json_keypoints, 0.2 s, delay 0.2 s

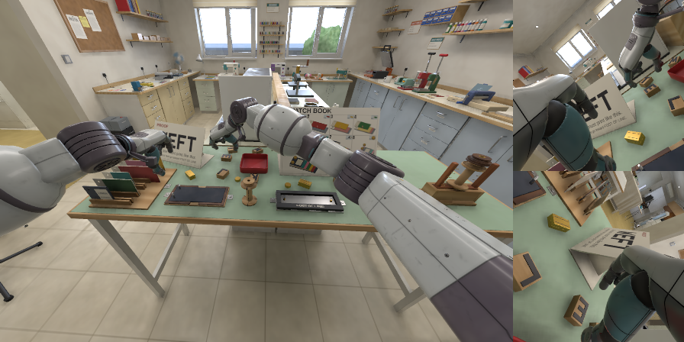R 984 51 84, 46 -10 -88, 23 97 1, 49, tips 22 11 153, 22 105 154, 8 55 93. L 785 249 153, 43 2 -90, -89 17 -42, 49, tips 22 -10 153, 22 -105 154, 8 -55 93. Camera 238 -10 476, 80 -10 -59, -12 -99 0
{"right": {"points": [929.6, 63.2, 190.7, 976.3, 17.8, 84.2, 992.2, 84.7, 84.8], "thumb": [21.8, 10.7, 153.1], "index": [21.6, 104.7, 154.3], "middle": [8.0, 54.8, 93.0]}, "left": {"points": [734.0, 246.2, 261.9, 754.3, 254.3, 139.0, 816.0, 242.7, 167.8], "thumb": [21.8, -10.3, 153.1], "index": [21.5, -104.9, 154.3], "middle": [8.5, -54.5, 93.2]}}

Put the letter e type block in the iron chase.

{"right": {"points": [931.7, 65.1, 188.4, 978.3, 19.5, 82.0, 994.0, 86.2, 82.4], "thumb": [21.8, 11.0, 153.1], "index": [21.6, 104.9, 154.3], "middle": [8.0, 54.8, 92.9]}, "left": {"points": [733.5, 245.8, 262.5, 754.0, 253.8, 139.6, 815.5, 242.2, 168.4], "thumb": [21.8, -10.5, 153.1], "index": [20.8, -105.3, 154.3], "middle": [8.4, -54.5, 93.1]}}
